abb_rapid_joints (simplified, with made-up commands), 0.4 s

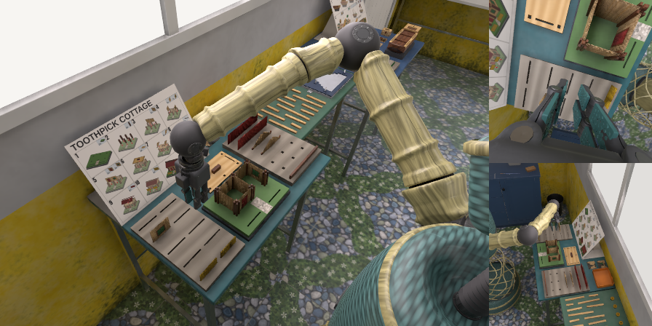R joints 122 23 64 107 -65 -71 -22, 662 35 148, 0 -1 -100, -100 -9 0, 22. Torso joints 510. Camera 193 370 890, 45 -52 -72, -73 -68 3
MoveAbsJ [121.7,22.8,63.7,107.1,-64.7,-71.1,-22.1], v10, fine, tool0;
g_MoveTo 22.0;
Set_torso [509.7];

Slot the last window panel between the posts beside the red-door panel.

MoveAbsJ [117.2,12.6,64.7,95.7,-64.0,-70.4,-22.7], v300, fine, tool0;
